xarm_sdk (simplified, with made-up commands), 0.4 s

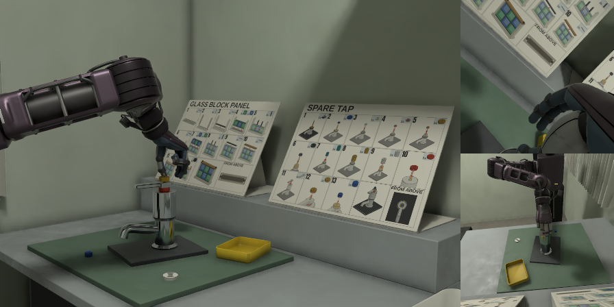R 587 -73 999, 0 0 -100, 100 -2 0, 27, tips 15 23 103, 20 62 105, 6 62 105, -8 34 55, -18 33 50. Camera -187 -1143 1202, 67 74 -11, 74 -67 1
arm.set_servo_cartesian([586.5, -73.3, 998.9, 180.0, 0.2, 89.1])
arm.set_gripper_position(282)
arm.move_thumb(15.3, 22.7, 103.5)
arm.move_index(20.2, 62.1, 104.9)
arm.move_middle(5.7, 62.0, 105.3)
arm.move_ring(-8.2, 34.1, 55.2)
arm.move_little(-17.7, 32.9, 49.7)

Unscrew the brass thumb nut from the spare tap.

arm.set_servo_cartesian([567.0, -84.9, 998.3, 180.0, 0.2, 89.0])
arm.set_gripper_position(380)
arm.move_thumb(13.0, 13.2, 104.4)
arm.move_middle(5.7, 62.1, 105.3)
arm.move_ring(-8.0, 34.0, 55.6)
arm.move_little(-17.4, 32.3, 49.5)
